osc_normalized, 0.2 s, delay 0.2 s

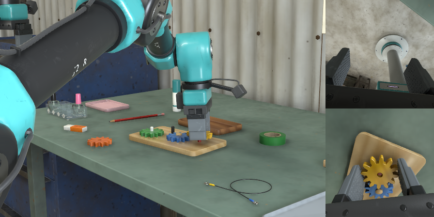R 822 -55 838, 1 -6 -100, -94 -35 1, 57. L 585 305 1033, 0 0 -100, 0 -100 0, 94. Camera -255 -644 1160, 82 53 -21, 54 -84 -2

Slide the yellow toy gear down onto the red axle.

[-0.005, -0.006, -0.027, -0.010, -0.013, 0.007, -0.01, 0.000, 0.000, 0.000, 0.000, 0.000, 0.000, -1.00]
